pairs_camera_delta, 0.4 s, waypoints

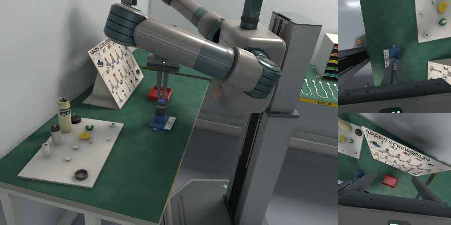R -201 -386 1413, -8 87 49, -7 -50 87, 128. L -34 -76 1258, -10 87 49, -98 -16 10, 11. Camera 701, 8 -87 -49

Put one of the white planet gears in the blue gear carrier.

R: position x=+0 y=+0 z=-1 rotation rx=+0.1 ry=+0.0 rz=+0.1 | L: position x=+5 y=+4 z=+3 rotation rx=-0.1 ry=+0.1 rz=-0.6 grip=-3
